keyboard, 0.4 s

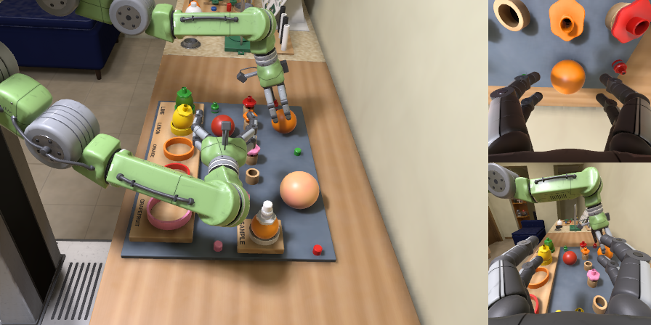R -10 542 763, -2 0 100, 100 0 2, 95, tips 19 -55 147, 18 55 146, -18 55 146, -18 -55 147. L 143 652 1011, 34 94 1, -3 0 100, 92, tips 18 54 147, 18 -54 147, -18 -54 146, -18 54 147. Base. Camera 1604, 4 65 76, 100 -6 0

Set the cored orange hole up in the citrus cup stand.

R> x1 L> d11 f23 s2 x10 thumb 0 -6 0 index 0 6 0 middle 0 9 0 ring 0 -6 0
